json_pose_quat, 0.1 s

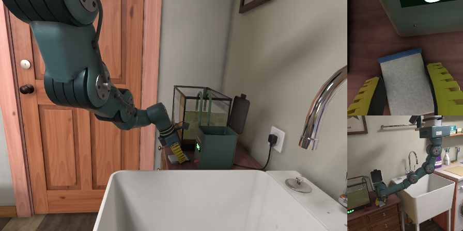R 298 460 14, 47 8 -88, 17 -99 0, 57. Base. Camera 143 -360 426, 13 96 -26, 99 -12 7
{"arm": {"position": [0.298, 0.460, 0.014], "rotation": [0.020, -0.966, -0.083, -0.245], "gripper": 0.057}, "base": [0.000, 0.000, 0.000]}

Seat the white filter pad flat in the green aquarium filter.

{"arm": {"position": [0.295, 0.460, 0.020], "gripper": 0.053}}
